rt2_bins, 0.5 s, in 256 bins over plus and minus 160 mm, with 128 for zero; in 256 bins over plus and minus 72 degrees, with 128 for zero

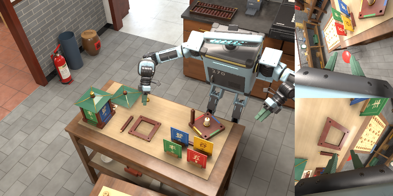R 566 -381 233, 48 10 -87, 63 65 42, 40. L 483 315 350, 58 -41 -71, -57 41 -71, 40. Base. Camera 1603 400 1609, -56 -41 -72, -51 86 -9

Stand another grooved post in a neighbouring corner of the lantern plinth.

0 131 82 102 102 116 154 161 128 128 128 128 128 128 163 128 128 128
